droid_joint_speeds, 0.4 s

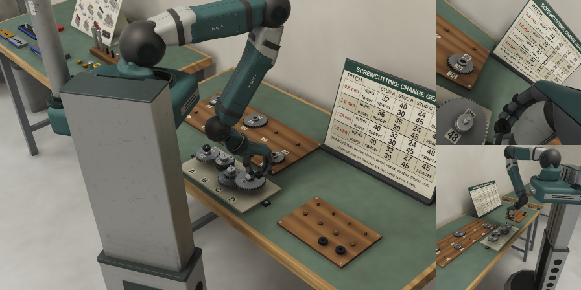R joints 49 81 134 -73 -1, 257 -204 93, 1 -2 -100, 66 -75 2, 19, tips 15 28 124, 23 62 126, 7 62 125. Torso joints 980. Base. Camera -1077 -696 1173, 75 35 -56, 36 -93 -9

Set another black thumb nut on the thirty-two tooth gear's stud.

[-0.66, -0.03, 0.06, -0.03, 0.01, 0.96, 0.000, 0.000, 0.000, 0.000, 0.000, 0.000, 0.000, 0.000, 0.000, 0.000, 0.000, 0.000, 0.000]
